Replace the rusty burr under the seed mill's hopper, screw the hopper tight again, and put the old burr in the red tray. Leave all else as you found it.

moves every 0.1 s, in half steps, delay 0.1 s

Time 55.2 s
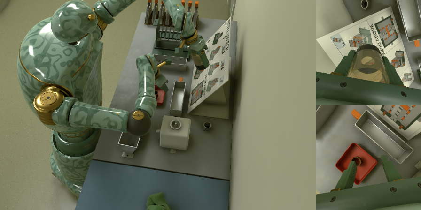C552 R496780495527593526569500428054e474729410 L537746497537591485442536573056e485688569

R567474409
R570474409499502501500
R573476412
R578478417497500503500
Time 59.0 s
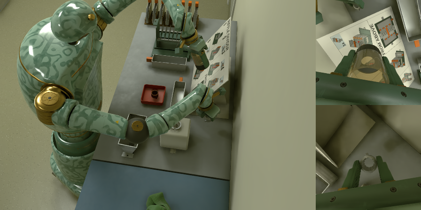C552 R546785461524594523570500429035e473737407 L538746497537591485442536573056e485688569

R451408482500460500500e490456449
R426432471500458500500
R406462460500460503500
R396480456500462503500
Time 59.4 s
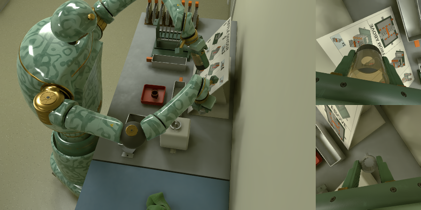C552 R535768456518594528586499450035e471728397 L537746497537592485442536573056e485688569

R393492456500464503500
R397498458500466503500
R418514467500474503500
R443528476500482503500
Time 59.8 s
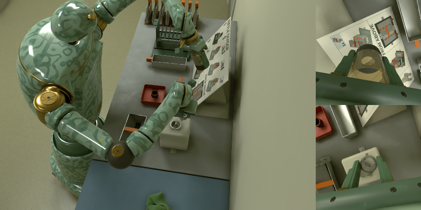C552 R515767447510594531596499472035e461730379 L537746496537591485442536573056e485688569

R470536488500490503500
R489532495
R497520500
hold
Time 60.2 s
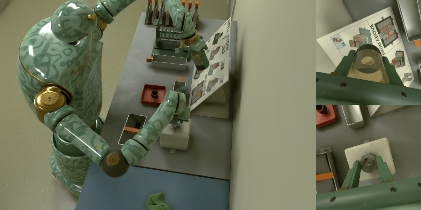C552 R509773445507594532597500478035e457734374 L538746497537592485442536573056e485688569

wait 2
R497500500
R497504497499498499500
R497506497
R499506499
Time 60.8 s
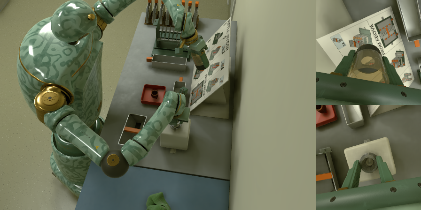C552 R509774445507595532598500478035e457735374 L537746496537591485442536573056e485688569

R499506499e499516501
R499508499
R499510501
R499508501
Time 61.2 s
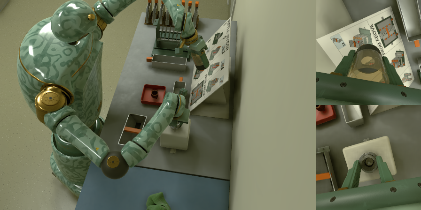C552 R509776444507595532598499478035e456738374 L538746497537592485442536573056e485688569

R499508501
R499508499e497516503
R499508499
R500498500e501496499
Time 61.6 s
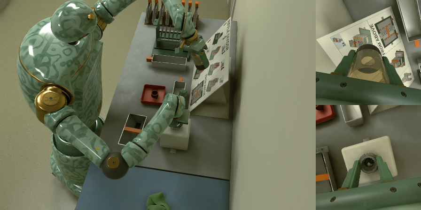C552 R509777445508595532598499478035e456739375 L537746497537591485442536573056e485688569

hold
hold
R497498500
hold
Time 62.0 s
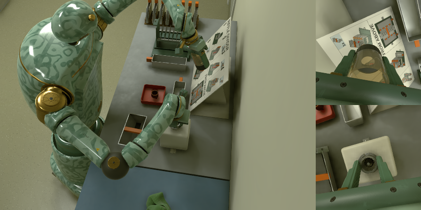C552 R509777444507595531598499478035e456739375 L538746496537592485442536573056e485688569

hold
R500500500500500500519
hold
hold
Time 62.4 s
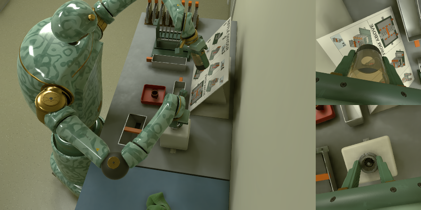C552 R509777444508595531598499478037e456739375 L538746496537591485442536573056e485688569

R497498500
hold
hold
hold
R500470500501500496500
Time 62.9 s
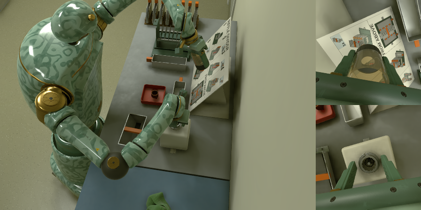C552 R509777444507595531598499478054e456739374 L537746497537591485442536573056e485688569

R498444493500502492500
R488444464495504482500
R471466431491504478500 L496498496
R461484408487504476500 L487506476502500504500
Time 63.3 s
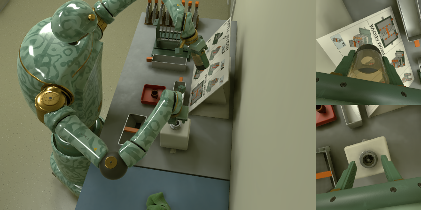C552 R508769442514594530597493477054e454735371 L538746497537591485442536573056e485688569

R459494401482504478500 L475514454505500510500
R458500399480504481500 L461522433506500514500
R456500398477506484500 L455526419507500515500
R455500397474506487500 L451528412506500517500
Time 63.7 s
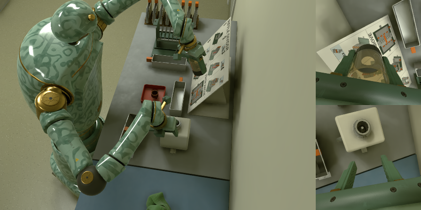C552 R501767422531593519594474476054e438734358 L533749488532594487440530574056e487687561

R455500397471506489500e420508468 L449528411506500517500
R453500398469506495500e432528479 L451528412506500517500
R452500399470506499500e437538488 L451528412506500517500
R459500412473504502500e449536493 L451530412505500518500
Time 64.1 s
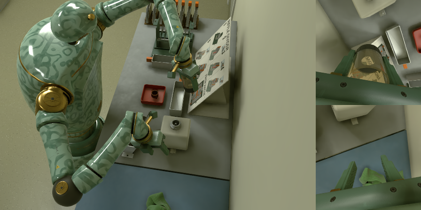C552 R492767400539592500590462478054e421735350 L523755470520598492437519575056e489687541

R467500430477504503500e462528497 L451528412505500518500
R481500460486502503500e483516500 L452528416506500517500
R493500485494502503500e497508500 L454528421506500514500
L464526436505500513500
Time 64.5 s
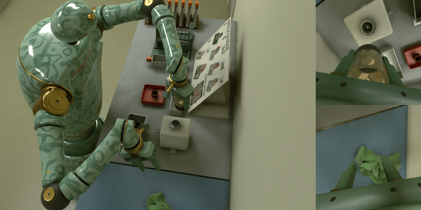C552 R485767386538591485590460482054e412740349 L513761452507600497435507576056e488693521

L473520455502500510500
L487512479500500506500
L494504494
hold
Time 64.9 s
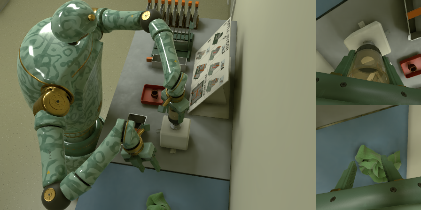C552 R485767385537591484590460482054e413741349 L508765442500600500435500576056e486698510

hold
L500520503
L500542503
L500552503
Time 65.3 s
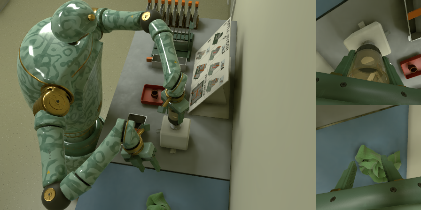C552 R485767385537591484590460482054e413741349 L508767442500600499435500576056e486699510

L499544501
L497532500
L497520500
L499510501
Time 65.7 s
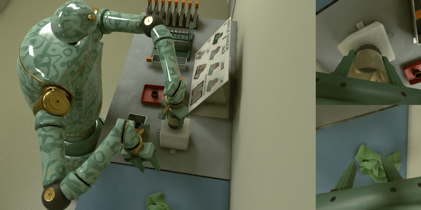C552 R485767385537591484590460482054e413741349 L508777442500600500435500576056e488704509

hold
hold
L501502501
L503498500
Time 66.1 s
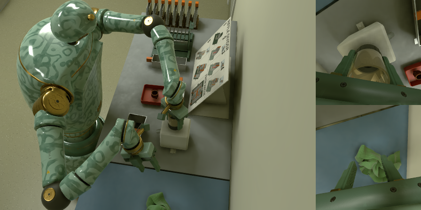C552 R485767385537591484590460482054e413741349 L507777442501600499435501576056e488704510

L503500500
hold
L499500501
L499502501
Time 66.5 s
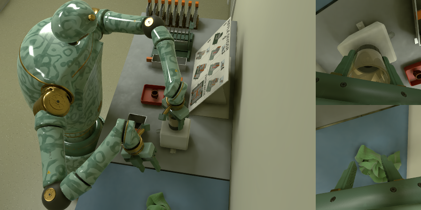C552 R485767385537592484590460482054e413741349 L508777442500600500435500576056e488705509

hold
hold
hold
L497500500500528500500
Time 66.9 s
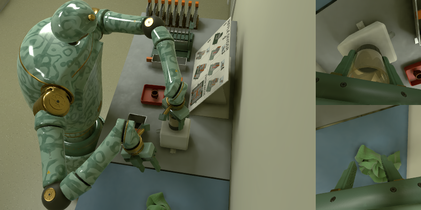C552 R485767385537591484590460482054e413741349 L508778442499600500435500576056e488705509

L496500502500558500500
L496500502501588499500
L496500502503608500500
L496500502503620500500
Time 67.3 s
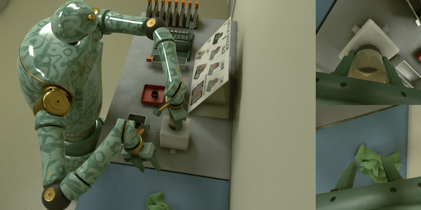C552 R485767385537592484590460482054e413741349 L508778442500600499475501597056e489708511

L496500502503622500500e507528507
L496500502503622500500
L496500502506624500500
L496500502506624500500
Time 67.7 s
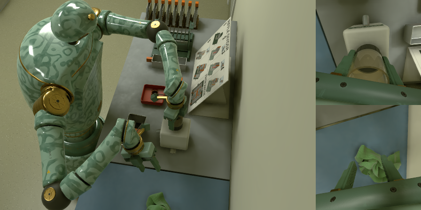C552 R485767386537591484590460482054e412740349 L508778443499600498557502582056e491714513

L497500500506622497500
L497500500506622497500
L497500500506622497500
L497500500507624496500
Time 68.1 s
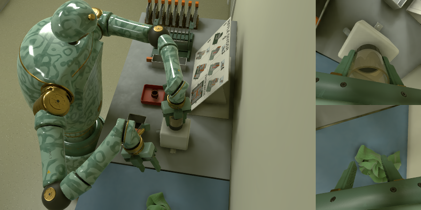C552 R485767386537592484590460482054e412740349 L509778443498600498600502509056e492722514

L497500497506624494500
L497500497504622496500
L497500497503622494500
L497500497501624496500
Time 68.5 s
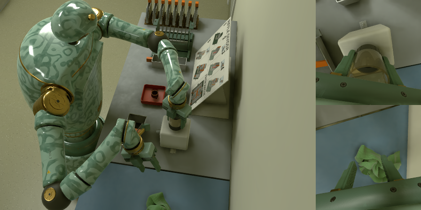C552 R485767385537592484590460482054e412740349 L509778443498600499572501430056e492728513

L497498497501624496500
L496498496501622496500
L496498496503622497500
L496498496503622497500
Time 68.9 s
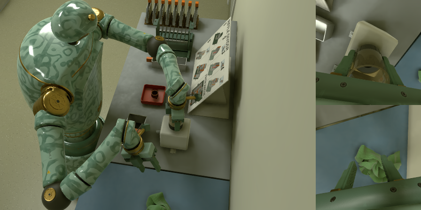C552 R485767385537592484590460482054e412740349 L509778442498600499493499400056e490733511

L494498497503622497500
L494498497503622497500
L494498497503622497500
L494498497503622497500
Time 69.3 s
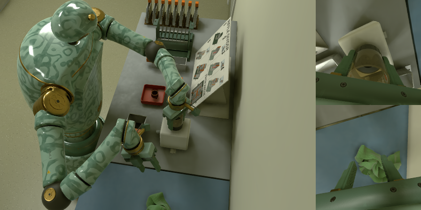C552 R485767385537592484590460482054e412740349 L509778442498600499419498441056e489738510

L494498497503616497500e494510492
L496498499501576496500
L496498499501530496500
L497498500501506496500
